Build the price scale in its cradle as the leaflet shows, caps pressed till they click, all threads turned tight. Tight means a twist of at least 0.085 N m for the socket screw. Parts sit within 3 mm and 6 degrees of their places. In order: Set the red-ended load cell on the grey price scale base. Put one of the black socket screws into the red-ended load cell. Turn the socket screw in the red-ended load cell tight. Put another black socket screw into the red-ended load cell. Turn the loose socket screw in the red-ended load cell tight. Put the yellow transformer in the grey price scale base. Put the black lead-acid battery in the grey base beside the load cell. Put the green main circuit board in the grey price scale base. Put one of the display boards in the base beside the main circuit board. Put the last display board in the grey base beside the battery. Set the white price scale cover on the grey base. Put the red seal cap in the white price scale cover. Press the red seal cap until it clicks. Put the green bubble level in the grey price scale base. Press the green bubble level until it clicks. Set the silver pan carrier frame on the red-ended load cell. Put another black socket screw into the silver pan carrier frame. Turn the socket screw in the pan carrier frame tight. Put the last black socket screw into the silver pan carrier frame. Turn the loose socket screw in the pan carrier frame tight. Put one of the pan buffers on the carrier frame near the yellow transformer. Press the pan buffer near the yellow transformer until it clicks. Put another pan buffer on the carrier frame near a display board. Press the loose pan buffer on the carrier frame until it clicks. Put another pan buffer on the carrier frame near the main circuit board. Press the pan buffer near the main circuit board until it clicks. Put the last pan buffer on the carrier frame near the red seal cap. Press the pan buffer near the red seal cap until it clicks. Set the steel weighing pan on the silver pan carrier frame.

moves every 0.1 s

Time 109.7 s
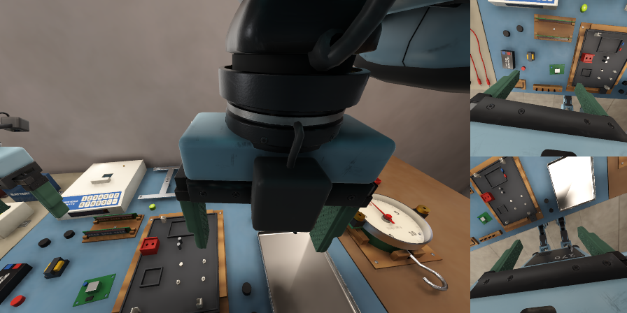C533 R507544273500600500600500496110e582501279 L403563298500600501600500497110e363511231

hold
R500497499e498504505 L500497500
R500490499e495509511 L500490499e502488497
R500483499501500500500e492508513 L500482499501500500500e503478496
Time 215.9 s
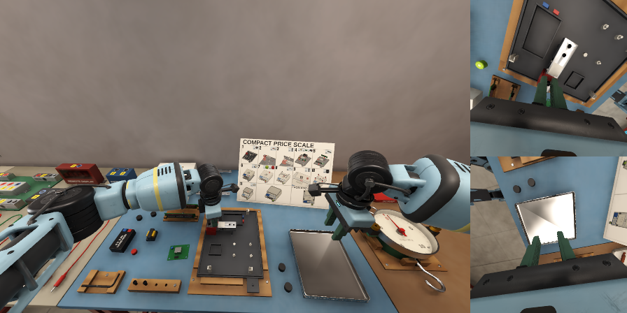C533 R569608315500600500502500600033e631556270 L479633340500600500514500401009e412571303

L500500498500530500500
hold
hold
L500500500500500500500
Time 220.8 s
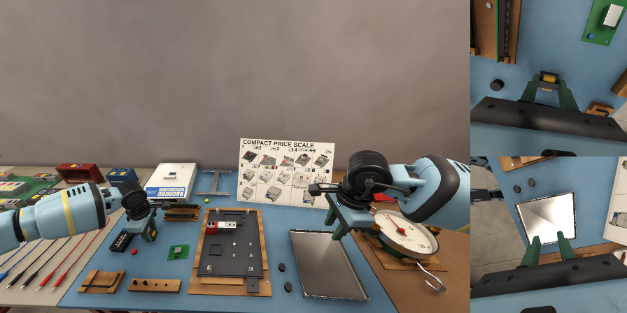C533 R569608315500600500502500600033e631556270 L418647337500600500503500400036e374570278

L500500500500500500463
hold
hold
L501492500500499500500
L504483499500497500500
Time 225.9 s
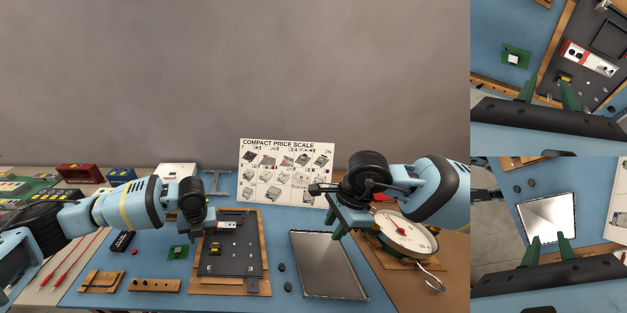C533 R569609315500600500502500600033e631556270 L468632324500600500598500521052e398576296

L449501505500475500540
L448502505500474500534
L449502506500474500500
L449502506499475501500e469491476
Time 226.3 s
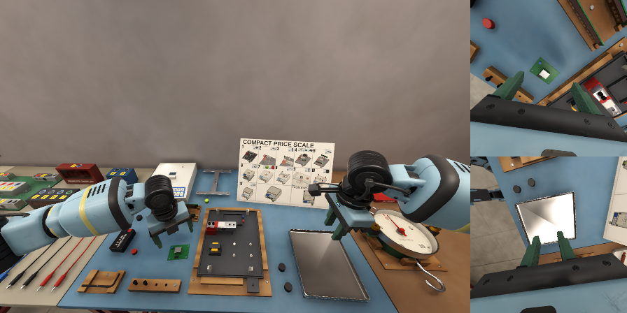C533 R569609315500600500502500600033e631556270 L445633326500600500582499557094e382575285

L449501506499475501500
L449501506500475501500
L448502505500474500500
L448502506500474500500
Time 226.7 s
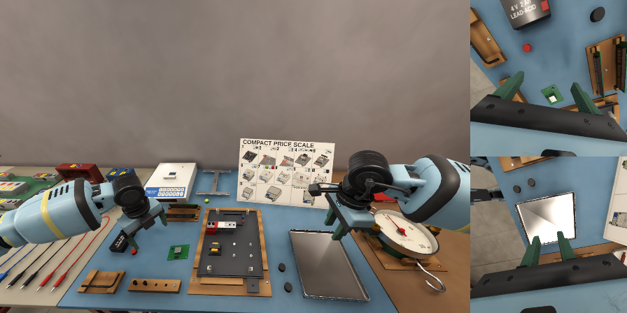C533 R569608315500600500502500600033e631556270 L423633329500600500555500584094e371572274

L449501506500475501500
L449501506500475501500
L451502505500476500500
L456505505500478500500e490492486
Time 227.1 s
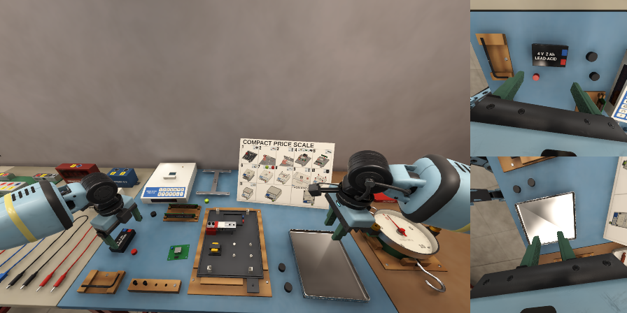C533 R569608315500600500502500600033e631556270 L401634331500600500520500598094e365569265

L467509503500483500500
L480513502500490501500
L492514501500496501500
L498510500
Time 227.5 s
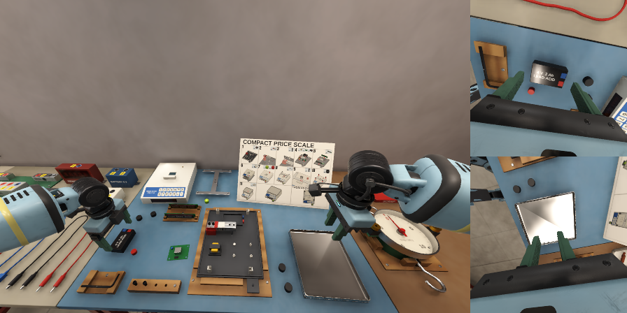C533 R569608315500600500502500600033e631556270 L394639331500600500507500600094e363568262

hold
hold
hold
hold
L500506500
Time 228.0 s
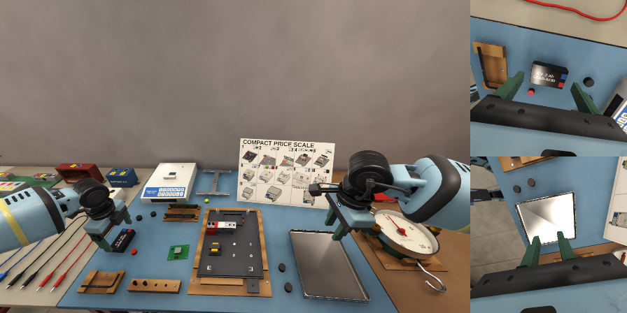C533 R569608315500600500502500600033e631556270 L394640331500600500507500600094e363569262

L500512500
L500514500
L500512500
L500508500
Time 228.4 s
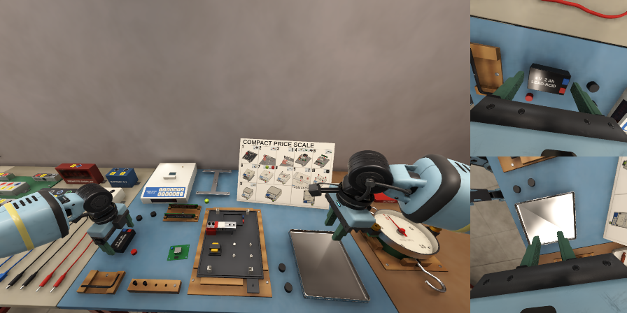C533 R569608315500600500502500600033e631556270 L393645331500600500507500600094e364570263

hold
hold
L500500500500500500460
L500500500500500500460
L500500500500500500460
